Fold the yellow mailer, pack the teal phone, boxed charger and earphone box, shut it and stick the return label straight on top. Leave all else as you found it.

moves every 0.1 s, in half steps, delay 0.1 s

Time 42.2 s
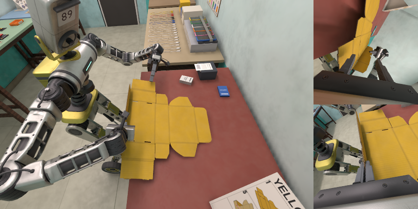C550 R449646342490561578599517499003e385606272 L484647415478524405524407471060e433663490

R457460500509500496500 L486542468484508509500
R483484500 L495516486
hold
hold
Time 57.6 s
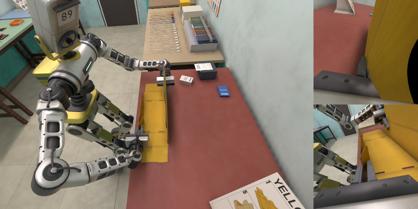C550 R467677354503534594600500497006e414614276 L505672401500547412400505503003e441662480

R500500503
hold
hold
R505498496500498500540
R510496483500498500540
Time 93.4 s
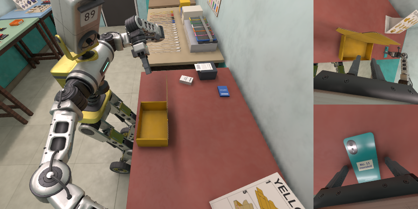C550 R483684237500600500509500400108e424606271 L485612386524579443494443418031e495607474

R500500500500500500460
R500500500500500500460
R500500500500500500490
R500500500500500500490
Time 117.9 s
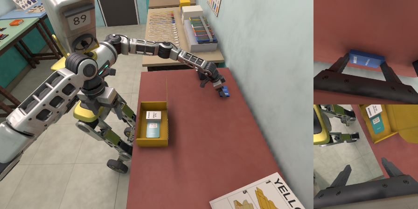C550 R448612328500600500597500475090e404578275 L599682419556583497506500600088e506623455

L499500498500500500490
L500500500500500500490
hold
hold
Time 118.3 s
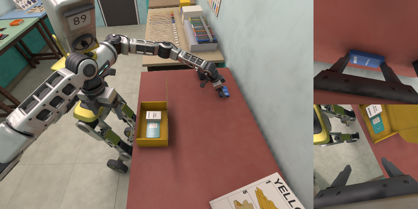C550 R448612328500600500597500475090e404578275 L599682419556583497506500600088e506623455

hold
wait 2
L500462500
L499424498
L491406494500502500500
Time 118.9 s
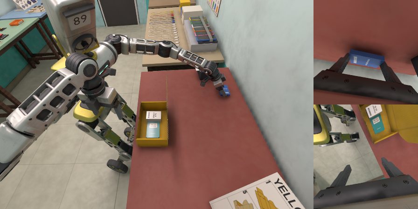C550 R448612328500600500597500475090e404578275 L599677419556583497506500600088e506622456

L477416490500506500500
L460424480500512500500
L443430471498518501500
L433434465500520503500
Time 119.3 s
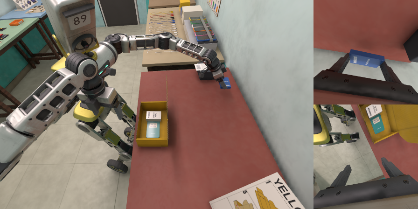C550 R448612328500600500597500475090e404578275 L591657415556582492515500599088e506612467

L429436463501522502500
L428436461500522500500
L427436463498522501500
L428436464500522503500
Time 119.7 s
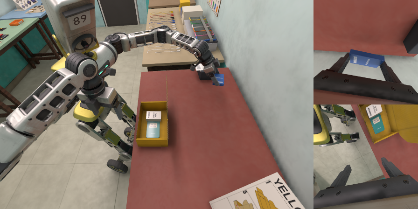C550 R448612328500600500597500475090e404578275 L577645408554582484528500596088e504608473

L429436463501522502500
L428436461500522500500
L428436461500522500500
L428436461500522503500
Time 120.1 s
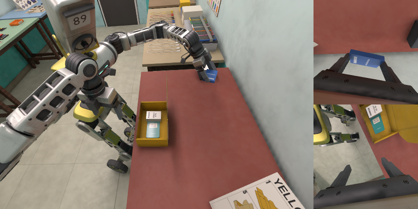C550 R448612328500600500597500475090e404578275 L561631400551582476543500590088e503603477

L428436461500522503500
L428436461500522500500
L428434461500522500500
L428436461500522500500
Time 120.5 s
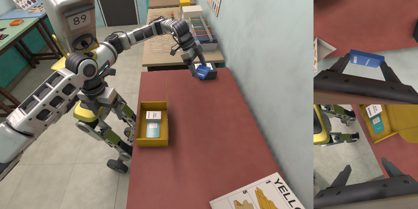C550 R448612328500600500597500475090e404578275 L546617393546583468557500582088e503597476

L427436463500522500500
L426442465498522501500
L423448471500522503500
L417462480501522502500
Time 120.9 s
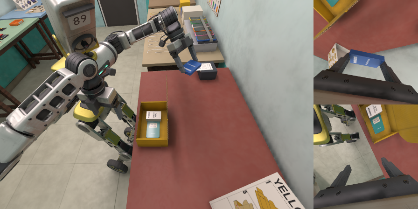C550 R448612328500600500597500475090e404578275 L530604385540583461570500572088e503591472

L409474486500522500500
L404486495500520500500
L400494500500522500500
L398502502500522500500
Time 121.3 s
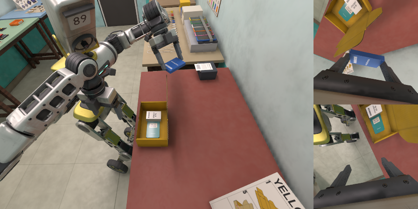C550 R448612328500600500597500475090e404578275 L510599383534583455580499560088e503587471

L402506499500522503500
L416516491500522503500e500492493
L432532479500522500500
L452550466500522500500
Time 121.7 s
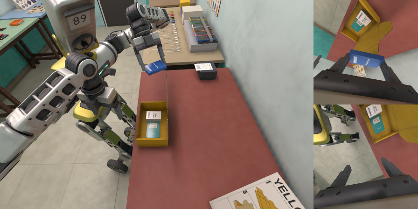C550 R448612328500600500597500475090e404578275 L490601382526583450589500546088e502585471

L469566456501522502500
L481576449500522503500
L488582444498520501500
L491582442499520498500
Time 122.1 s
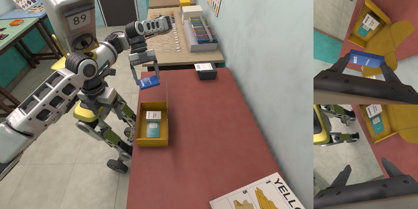C550 R448612328500600500597500475090e404578275 L483618371516583447596500529088e506593462

L491582442499522498500
L492584443500522500500
L491584444500520500500
L492584443500520500500
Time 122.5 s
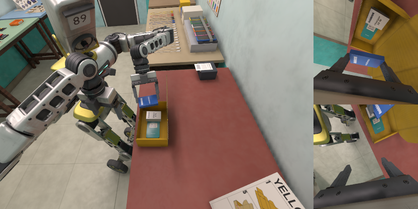C550 R448612328500600500597500475090e404578275 L481637359508583445599500514088e508604452

L491584442499522498500
L492584443499522498500
L493578448500518500500
L496548468498512501500
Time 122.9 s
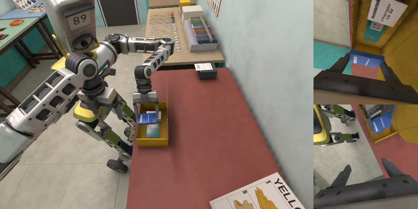C550 R448612328500600500597500475090e404578275 L479652348500583444600500499088e508613445

L500518487
hold
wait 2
L501498502
L513512500
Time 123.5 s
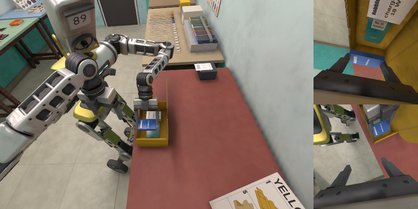C550 R448612328500600500597500475090e404578275 L479657345497583444600500496088e507617442

L532536499
L536556498
L520566500
L506566501
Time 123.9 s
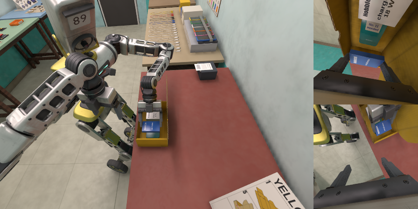C550 R448612328500600500597500475090e404578275 L484663345497583444600500496088e507620444

L500562500
L500550500
L500536500
L498522501
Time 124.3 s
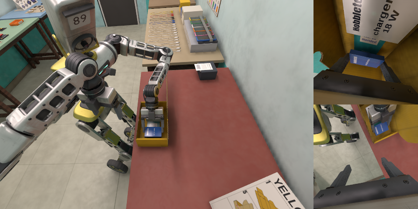C550 R448612328500600500597500475090e404578275 L485676344497583444600500496088e505627445

hold
L500502500
hold
hold
hold
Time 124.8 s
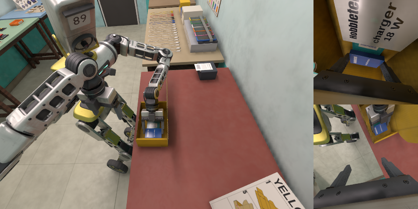C550 R448612328500600500597500475090e404578275 L484679345498583444600500496088e505628445

L500500500502500499514
hold
L500500500500500500500
hold
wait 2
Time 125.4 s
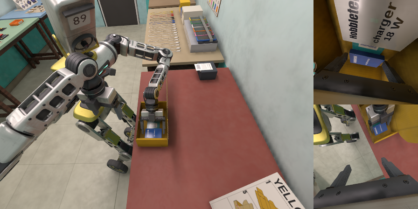C550 R448612328500600500597500475090e404578275 L484679345498583444600500496102e505628445

L500492500
L500458500
L500420500
L493406500
L483408500501498502500
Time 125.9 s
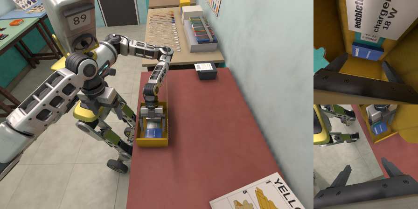C550 R448612328500600500597500475090e404578275 L484668345498583444600500496102e507621444

L477412502501490504500
L476416505503480510500
L487418510503466518500
L502420513502454523500
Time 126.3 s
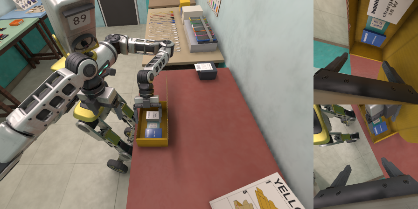C550 R448612328500600500597500475090e404578275 L480649346499584445600505507102e508611442

L508420514504450525500
L508420514505450526500
L508418514505450526500
L511420514505450526500
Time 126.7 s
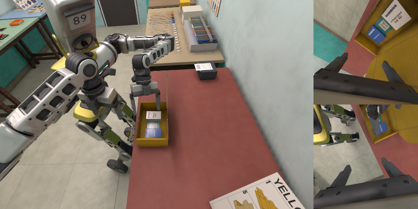C550 R448612328500600500597500475090e404578275 L481634348503585448590520539102e508604441

L510420513505450526500
L508420514505450526500
L511422514504450525500
L515426514504448525500
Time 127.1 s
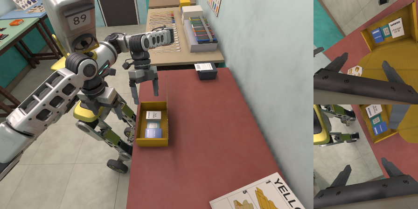C550 R448612328500600500597500475090e404578275 L483616352505588453564534569102e507594440

L526436511505448526500
L536448508505450526500
L551466504504450525500
L563478500504450525500
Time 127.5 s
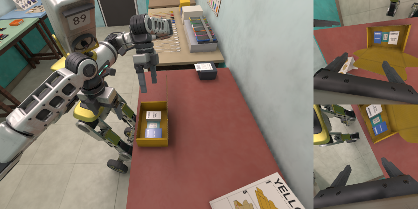C550 R448612328500600500597500475090e404578275 L490601354505591458521540589102e504584439

L573490500505450526500
L580498500505450524500
L583502497505450524500
L583502497504450525500
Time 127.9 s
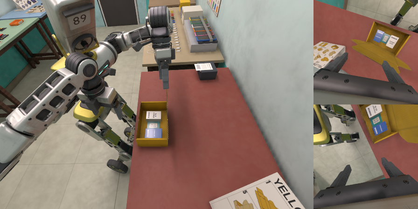C550 R448612328500600500597500475090e404578275 L503599354502593463484537591102e504583438

L581506501504450525500
L578512507504450525500
L573520510505450524500
L570528517505448524500
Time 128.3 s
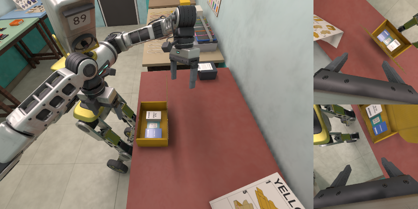C550 R448612328500600500597500475090e404578275 L523601354497594466441525576102e503583432

L567536522505448524500
L563542527504450525500
L560546530504450525500
L556544528504454522500
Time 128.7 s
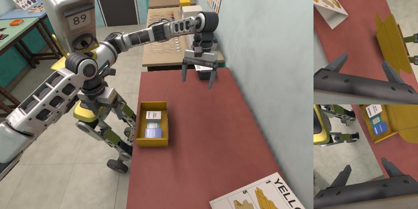C550 R448612328500600500597500475090e404578275 L535608359492594468416511553102e503585431

L535526516502470513500
L512510506
hold
hold
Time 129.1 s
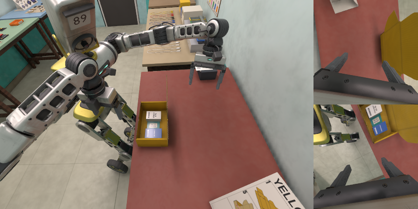C550 R448612328500600500597500475090e404578275 L543614362489594467405500532102e504588430

B500500501
B500500507
B499500517
B498500530
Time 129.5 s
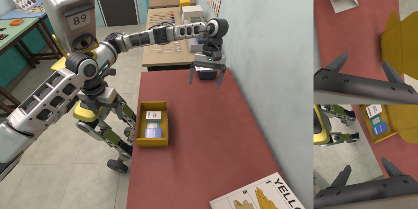C550 R449612328500600500597500476090e406578275 L544614364490594467405500531102e503588432

R501500502 L500498503 B497500542
B496500552
L500500503 B495500561
B495500568
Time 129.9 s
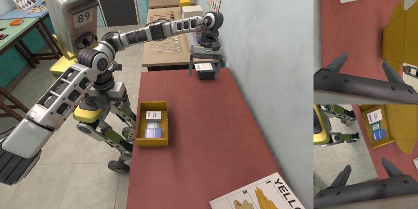C550 R456612334500600500599500487090e418578276 L546614381493594466402500520102e498588443

B495499574
R501500502 B495499577
L500500500 B495500578
B495500576
